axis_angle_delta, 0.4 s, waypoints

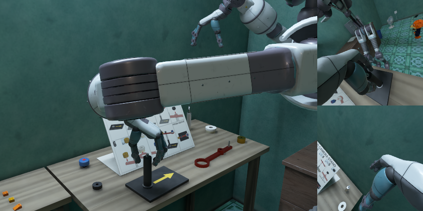R 592 -382 468, 0 0 -100, 100 0 0, 119, tips 21 -14 152, 34 130 154, 9 130 155. L 543 250 126, -1 2 -100, 89 45 0, 41, tips 21 -26 153, 34 -88 155, 8 -88 155. Camera 33 1043 627, 48 -82 -31, -86 -51 1

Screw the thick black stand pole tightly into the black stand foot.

right position: -0.1 0.0 0.0; thumb: 0.0 0.0 0.0; index: 0.0 0.0 0.0; middle: -0.1 0.0 0.0
left position: -0.2 0.0 0.0; rotation: 0.00 -0.01 1.00 53.8; gripper: 3.0; thumb: 0.0 -0.8 0.0; index: 0.0 0.5 0.0; middle: 0.1 0.4 0.0
